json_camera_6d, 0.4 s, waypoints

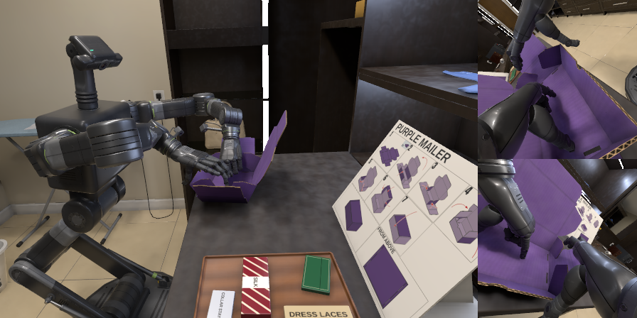R -99 73 937, 34 90 26, 87 -21 -44, 96, tips 15 -37 106, 21 130 107, 4 130 108, -13 131 105, -30 123 86. L -32 68 1060, 13 92 37, 13 -39 91, 70, tips 15 13 123, 15 -101 125, 6 -44 75, -10 -40 66, -21 -39 60. Base. Camera 484, -4 -92 -39
{"right": {"position": [-0.099, 0.073, 0.937], "rotation": [0.346, -0.376, 0.860, 0.874, -0.206, -0.441], "gripper": 0.096, "thumb": [0.015, -0.037, 0.106], "index": [0.021, 0.130, 0.107], "middle": [0.004, 0.130, 0.108], "ring": [-0.013, 0.131, 0.105], "little": [-0.030, 0.123, 0.086]}, "left": {"position": [-0.032, 0.068, 1.060], "rotation": [-0.983, 0.073, 0.171, 0.130, -0.388, 0.912], "gripper": 0.070, "thumb": [0.015, 0.013, 0.123], "index": [0.015, -0.101, 0.125], "middle": [0.006, -0.044, 0.075], "ring": [-0.010, -0.040, 0.066], "little": [-0.021, -0.039, 0.060]}, "base": [0.000, 0.000, 0.000]}

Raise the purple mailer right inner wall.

{"right": {"position": [-0.073, 0.067, 0.939], "rotation": [0.448, -0.364, 0.817, 0.853, -0.101, -0.512], "gripper": 0.096, "thumb": [0.015, -0.036, 0.107], "index": [0.021, 0.130, 0.107], "middle": [0.004, 0.130, 0.108], "ring": [-0.013, 0.131, 0.105], "little": [-0.031, 0.125, 0.083]}, "left": {"position": [-0.033, 0.079, 1.067], "rotation": [-0.983, 0.064, 0.172, 0.128, -0.433, 0.892], "gripper": 0.055, "thumb": [0.015, 0.012, 0.123], "index": [0.016, -0.091, 0.127], "middle": [0.006, -0.044, 0.074], "ring": [-0.010, -0.041, 0.066], "little": [-0.021, -0.039, 0.060]}, "base": [0.000, 0.000, 0.000]}
